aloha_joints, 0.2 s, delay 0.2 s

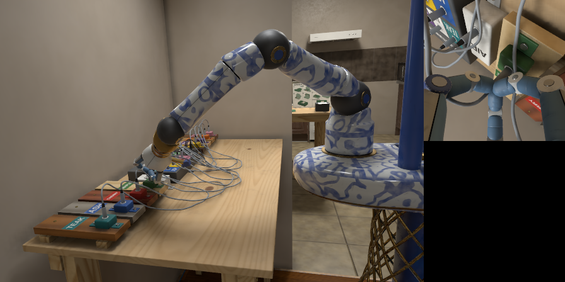R joints -44 58 -23 79 -45 41 -9, 685 147 87, 57 -51 -65, 36 86 -36, 1, tips 0 -8 133, 5 4 130, -8 6 134. Torso joints 579. Base. Camera 248 988 395, 25 -94 -23, -97 -24 -6
[-0.767, 1.012, -0.410, 1.371, -0.794, 0.713, -0.157, 0.00, 0.000, -0.008, 0.133, 0.005, 0.004, 0.130, -0.008, 0.006, 0.134, 0.579, 0.000, 0.000, 0.000]

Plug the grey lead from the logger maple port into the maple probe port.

[-0.766, 1.013, -0.410, 1.370, -0.794, 0.713, -0.158, 0.15, 0.000, -0.020, 0.133, 0.015, 0.009, 0.133, -0.017, 0.010, 0.133, 0.579, 0.000, 0.000, 0.000]
